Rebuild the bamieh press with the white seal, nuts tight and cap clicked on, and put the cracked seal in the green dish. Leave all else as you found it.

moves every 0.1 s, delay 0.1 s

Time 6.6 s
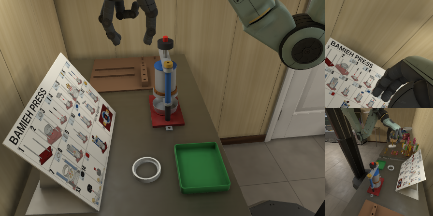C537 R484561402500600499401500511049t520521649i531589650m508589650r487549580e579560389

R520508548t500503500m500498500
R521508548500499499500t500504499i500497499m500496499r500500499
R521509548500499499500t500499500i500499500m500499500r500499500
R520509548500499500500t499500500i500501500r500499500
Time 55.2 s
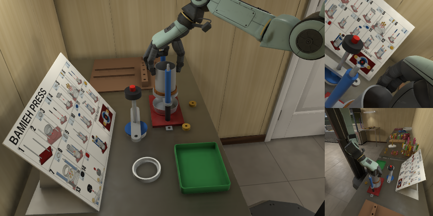C537 R503612455500600500401500489068t519514649i531601650m508601650r487549576e594563403

Rt503538492i499478497m499479495r500500497
Rr500500497
Rr500500497
R500496499t503539492m500480496r500501497
R500490499
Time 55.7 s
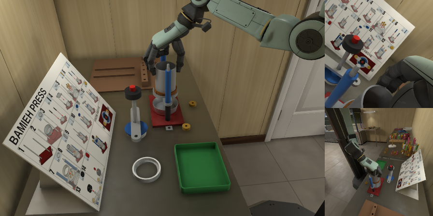C537 R503612455500600500401500489068t519513649i531600650m507600649r487549573e594563403

R501484500r500501497
R504481501t503538493i498480498r500501497
R517486501t503537493i498481498m500482496
R530494502
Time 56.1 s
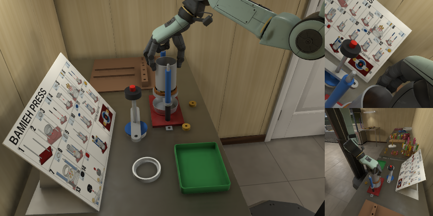C537 R505606455500600500401500489068t519513649i531600650m508600649r487550569e596563403

R537498508t503536493r500501499
R538499515t503535494m500482497
R528499527
R516500537
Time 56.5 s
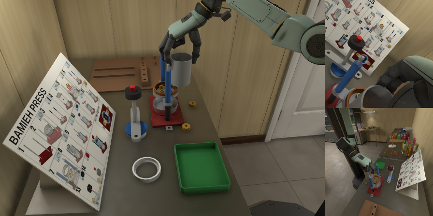C537 R519605458499600500401499489068t520513649i531600650m508600649r487551568e602565401

R509511542
R507525540
R507535535
R507541529
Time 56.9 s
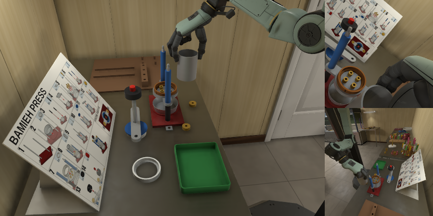C537 R525613477500600499401500489068t520513649i531600650m508599650r487551567e599560414

R506542524
R504539519
R502532511
R500523504
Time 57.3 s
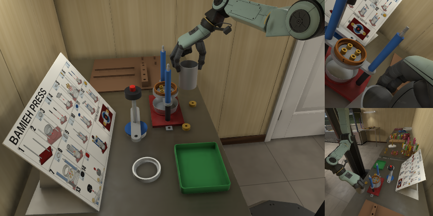C537 R527631487500600499401500489068t520513649i531600650m508599650r487551567e597556422

R500515500
R500510498
R500505499
R500501500
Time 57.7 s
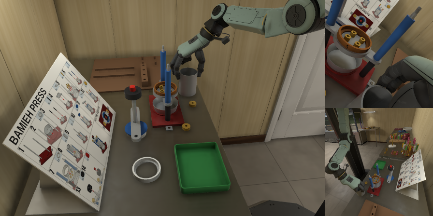C537 R527637487500600500401500489068t520513649i531600650m508599650r487551567e596555423

hold
hold
Rt501526496i499486499m500487497
Rt500509500i500495500m500495500
Rt500499500i500501500m500501500
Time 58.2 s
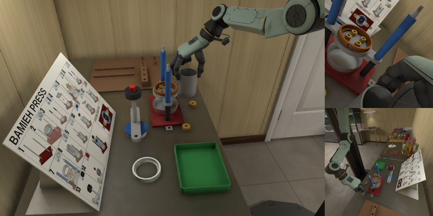C537 R527637487500600500401500489068t520513649i531600650m508600650r487551567e596555423

hold
R500501500i500501500m500501500
R500500500t501500500i500501500m500501500
R500495500t500498500i500503500m500503500
R500489500t500493500i499507500m500507500r500499503
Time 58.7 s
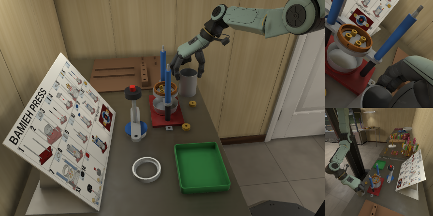C537 R527637487500600500401500489074t521510649i531603650m508602650r487551567e596555423

R500480501t499490500i499509500m500509500r500497507
R500474501t499490500i500510500m500510500r500497509
R501475493t499491500i500510500m500510500r500498508
R502480482t500492500i500509500m500511500r500500505
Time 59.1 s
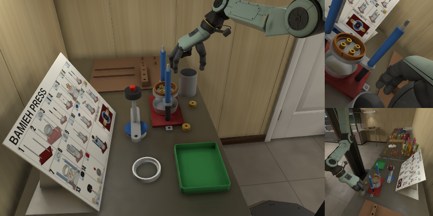C537 R527627487500600500401500489097t519498649i531615650m508614650r487548576e598557420

R504487468t500492500i500507501m500510500r500500503
R505492457i500504500
R503496452500499500500i500502500m500502500r500500501
R498497452t500499500
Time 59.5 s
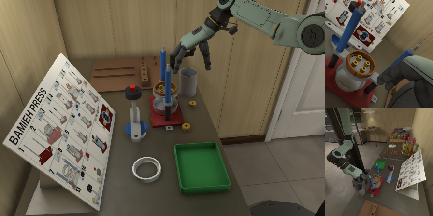C537 R529622472500600501401500489113t519491648i531622650m508623650r487548579e602563409

R486499460
R474499470
R462499483
R455501492
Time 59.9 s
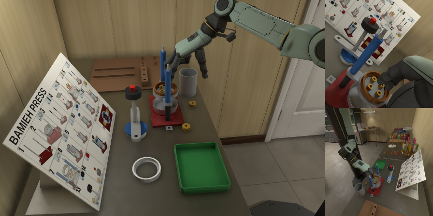C537 R521621456500600501401500489114t519490648i531622650m508623650r487548579e605566398

R458501496
R467503497
R480507498
R492509499
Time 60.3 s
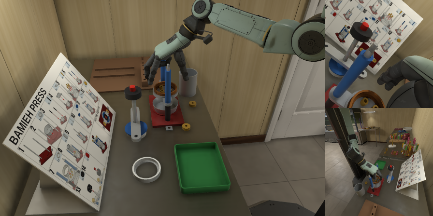C537 R504623454501600500401501489114t519490648i531622650m508623650r487548579e595563403

R498506500
hold
R501501500
hold
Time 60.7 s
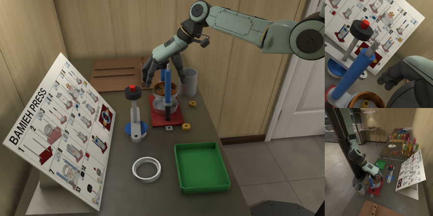C537 R503625454500600500401500489114t519490648i531622650m508623650r487548579e594563403

R500500500
hold
R500502500t500503500i500497500m500497500
R500506500t500507500i500493500m500494500
R500509500t500509500i500490500m500491500
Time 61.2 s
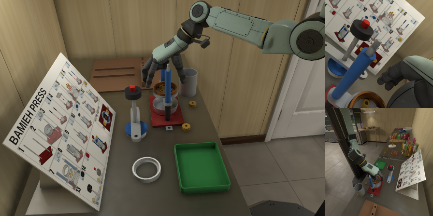C537 R503625454500600500401500489112t519491649i531622650m508622650r487548579e594563403

R500511500t500510500i500490500m500490500
R500510500t500510500i500490500m500489500
R500507500t500510500i500490500m500489500
R500503500t500504500i500499500m500499500
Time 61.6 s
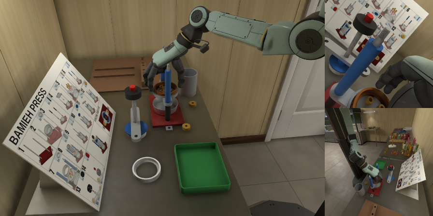C537 R503630454500600500401500489085t520504649i531607650m508609650r487548579e594562404

Rt500509500i500497500m500498499r500500497
Rt500515500i499495500m500496499r500500496
Ri499493500
Rt501516500i499490500m500492500r500500497
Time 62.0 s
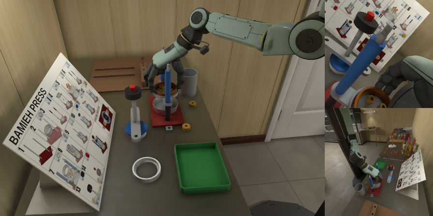C537 R503630454500600500401500489081t519507649i531607650m508607650r487548577e594562403

Rr500500497
Rr500500497
Rr500501497
Rr500501497
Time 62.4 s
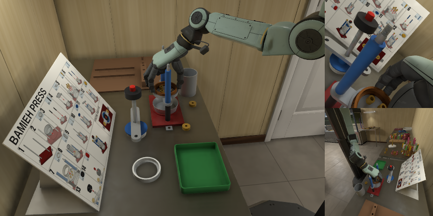C537 R503630454500600500401500489079t519507649i531606650m508606650r487548573e594562403

hold
R500498500r500501497
R499495500
R501489500
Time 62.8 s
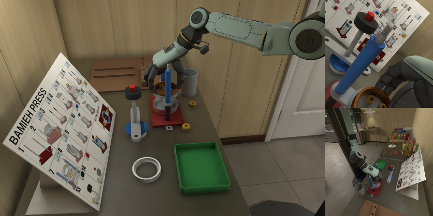C537 R503630454500600500401500489079t519507649i531606650m508606650r487550569e594562403

R505484501r500502498
R514486502500499499500
R527494505500496499500
R536498501499493500500
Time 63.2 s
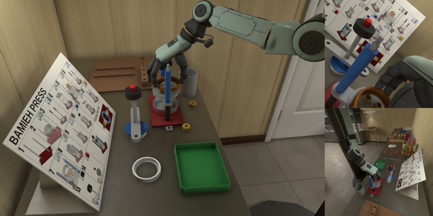C537 R509625456500600501401500486079t519507649i531606650m508606650r487552567e598564402

R539498490499492500500
R537494477500489500500
R533491464500486499500
R529490456500484499500
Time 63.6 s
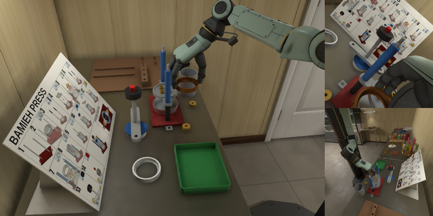C537 R526622446500600501405500470079t519507649i531606650m508606650r487552567e608567394

R526490453499483499500
R522493451499482499500
R516498450499481499500
R510504448499481499500
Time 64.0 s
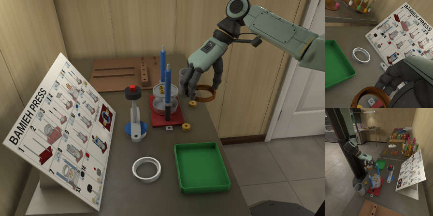C537 R535619428500600501414500448079t519507649i531606650m508606650r487552567e614569385

R504510447499481500500
R498516448499482500500
R493521450499483500500
R489524452499484500500
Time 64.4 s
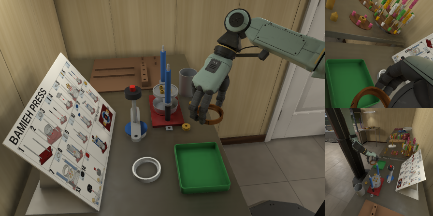C537 R535626403500600501434501425079t519507649i531606650m508606650r487552567e621570378

R488525453499485500500
R488526457499487500500
R490527462499490500500
R493525473499494501500
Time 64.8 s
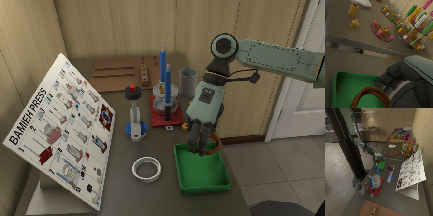C537 R531636386501600501449502414079t519507649i531606650m508606650r487552567e620570378

R496521487
R499514496
R500506499
hold
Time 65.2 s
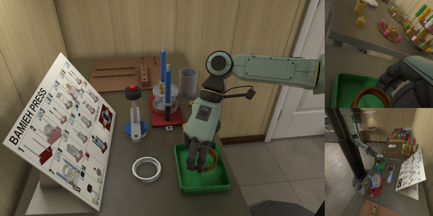C537 R529644380500600501452501412079t519507649i531606650m508606650r487552567e618569379

R500500500
hold
R499503500
R498509500
R498514500
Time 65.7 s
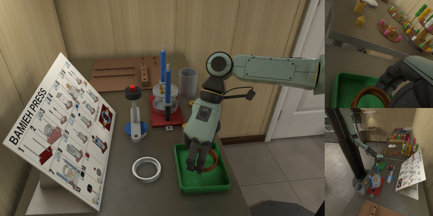C537 R529645380500600501452500412079t519507649i531606650m508606650r487552567e617569379

R499517500
R499516500
R500512500
R500507500
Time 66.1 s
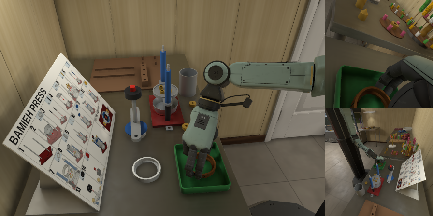C537 R529651380500600500452501412079t519507649i531606650m508606650r487552567e615569380

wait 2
Rt501512500i500493500m500495499
Rt500504500i500498500m500498500
Rt500499500i500501500m500501500
hold
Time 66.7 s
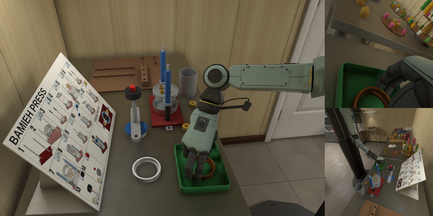C537 R529653380500600501452500412083t519505649i531607650m508607650r487552567e615569380

Ri500501500m500501500
Rt500499500i500501500m500501500
R501495500t500497500i500503500m500503500
R501489500t500493500i500507500m500507500r500498504
R498481500t500490500i500509500m500509500r500497507
R493477500500502500500t500489500i500511500m500511500r500497509
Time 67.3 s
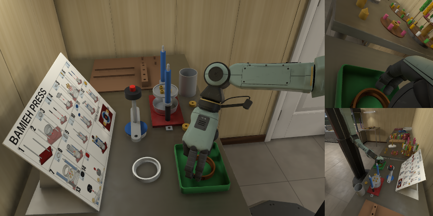C537 R529650380500600501452500412092t519501649i531612650m508612650r487551569e616569379

R480482501499507500500t500491500m500509500r500498507
R467491502499512500500i500505500r500499506
R463496502500515500500
R465499501500517500500
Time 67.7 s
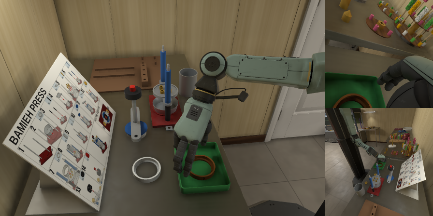C537 R521643381500600500443500418113t519490648i531622650m509622650r487548577e613569380

R467499499500518500500
R467499499500518501500
R466499497500518501500
R464499496500517501500
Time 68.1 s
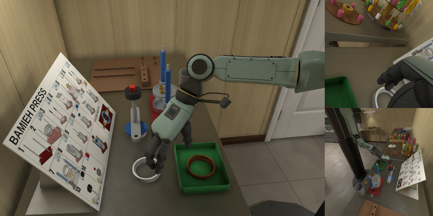C537 R505643381501600500423500436113t519490648i531623650m509622650r487548579e606568382

R465503497500514501500
R470508497501511501500
R482513498501506501500
R494515499
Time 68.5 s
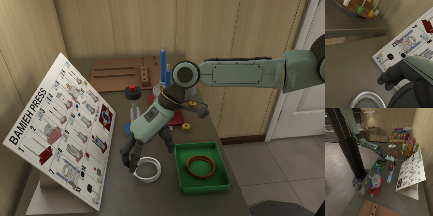C537 R490644379501600500411501454114t519490648i531623650m509622650r487548579e597567382

R500510500
R501503500
R501500500500500500500
hold
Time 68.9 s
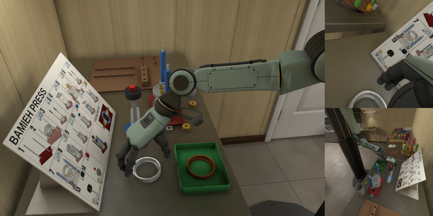C537 R489648379500600500411500455114t519490648i531623650m509622650r487548579e594566382

R499501500t500504501i500498500m500499500
R499504500t500507501i500495500m500495500
R498508500t500510501i500492500m500492500
R498511501t500511500i500491500m500490500
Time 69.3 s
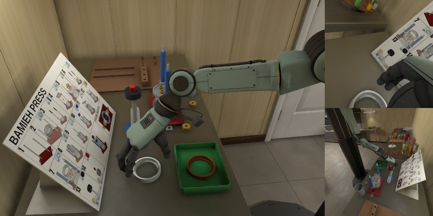C537 R489649379500600500411500455108t519493649i531620650m508621650r487548579e594566382

R499512501t500509500i500490500m500489500
R500509500t500509500i500489500m500489500
R500504500t500501500i500499500m500499500
Rt500506500i499498500m500498500r500501499
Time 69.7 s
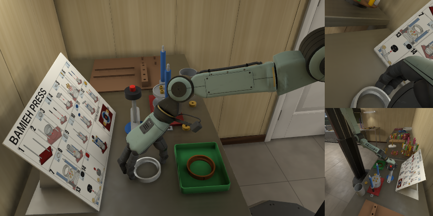C537 R488654379500600500411500455084t519505649i531608650m508608650r487548579e591565383

Rt501512500i499496500m500496499r500500496
Rt501515500i499493500m500493499
Rr500500496
Rt500515499i500492500m500492499r500500497
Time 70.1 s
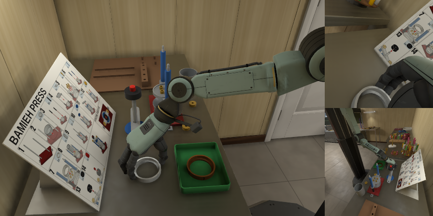C537 R488654379500600500411500455080t520508649i530607650m508607650r487548576e591565383

Rr500500497
Rr500501497
Rr500501497
hold
